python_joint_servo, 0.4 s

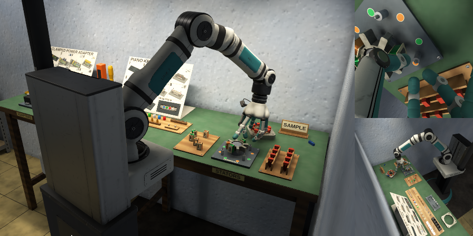R joints 17 39 87 -3 66 66, 585 -178 73, -21 1 -98, 14 -99 -4, 26, tips 0 -21 147, 112 -37 129, 12 17 147, -12 17 147, -110 -36 131. Torso joints 630. Base. Camera -477 -632 644, 72 57 -40, 62 -78 0
arm.servo_j([0.305, 0.686, 1.512, -0.056, 1.148, 1.148])
arm.gripper.move(0.026)
arm.move_thumb(0.000, -0.021, 0.147)
arm.move_index(0.112, -0.037, 0.129)
arm.move_middle(0.012, 0.017, 0.147)
arm.move_ring(-0.012, 0.017, 0.147)
arm.move_little(-0.110, -0.036, 0.131)
torso.move(0.630)
base.move(0.000, 0.000, 0.000)

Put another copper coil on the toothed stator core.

arm.servo_j([0.277, 0.536, 1.711, -0.009, 1.036, 1.201])
arm.gripper.move(0.029)
arm.move_thumb(0.000, -0.023, 0.147)
arm.move_index(0.112, -0.037, 0.130)
arm.move_ring(-0.013, 0.018, 0.147)
arm.move_little(-0.113, -0.037, 0.128)
